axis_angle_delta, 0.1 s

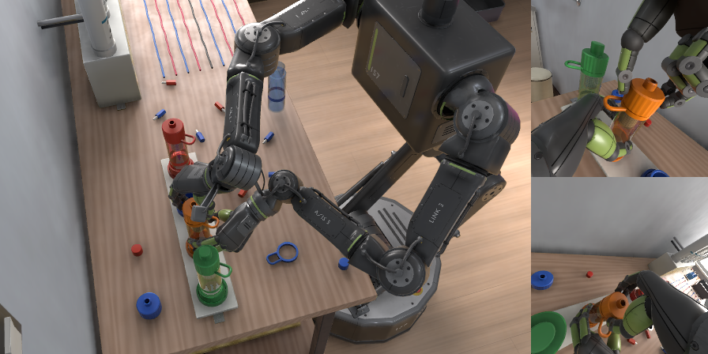R 572 42 177, 0 -1 -100, 57 -82 1, 45, tips 15 17 124, 24 77 125, 5 76 125, -10 42 56, -22 41 51. L 573 44 78, 63 -53 -56, -64 -77 0, 41, tips 15 -16 124, 24 -72 125, 6 -73 125, -10 -43 56, -22 -42 51. Base. Camera 700 644 1120, -25 -53 -81, -90 43 0

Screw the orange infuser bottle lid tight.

right position: 0.0 0.0 0.1; rotation: 0.01 0.00 1.00 16.1; gripper: 5.5; thumb: -0.1 -0.6 0.0; index: 0.0 0.6 0.0; middle: 0.1 0.6 0.0; ring: 0.0 -0.1 0.2; little: 0.0 0.0 0.2
left position: 0.0 0.0 0.0; rotation: 0.95 -0.28 -0.15 0.1; gripper: 2.6; thumb: 0.2 -2.5 -0.6; index: -0.2 1.2 -0.3; middle: 0.0 1.3 -0.4; ring: 0.0 0.0 0.0; little: 0.0 0.0 0.0
base: 0.0 0.0 0.0
